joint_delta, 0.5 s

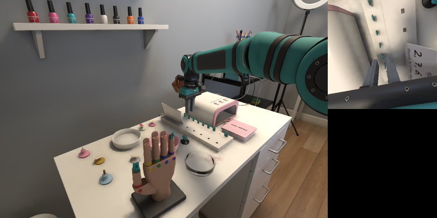R joints 25 38 64 0 77 -23, 927 -396 74, 0 0 -100, 3 100 0, 18. Camera 440 208 435, 68 -60 -42, -67 -74 -1

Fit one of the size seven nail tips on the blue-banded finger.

R500504519500477500500
